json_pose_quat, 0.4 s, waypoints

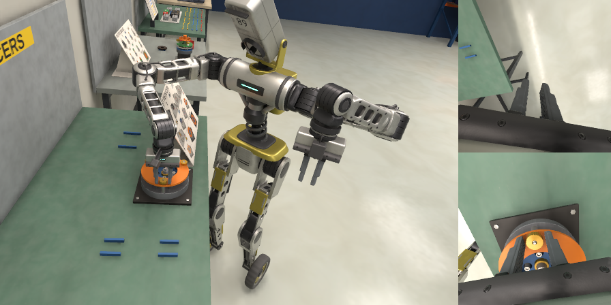R 472 -85 97, 0 0 -100, 66 -75 0, 34. L 431 384 353, 12 3 -99, -24 97 0, 20. Base. Camera 1076 531 824, -71 -42 -56, -58 81 12
{"right": {"position": [0.472, -0.085, 0.097], "rotation": [0.001, 0.935, 0.355, 0.000], "gripper": 0.034}, "left": {"position": [0.431, 0.384, 0.353], "rotation": [0.059, -0.119, 0.991, 0.008], "gripper": 0.020}, "base": [0.000, 0.000, 0.000]}

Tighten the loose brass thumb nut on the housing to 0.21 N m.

{"right": {"position": [0.471, -0.085, 0.097], "rotation": [0.001, 0.686, 0.728, 0.000]}, "left": {"position": [0.431, 0.383, 0.353]}}
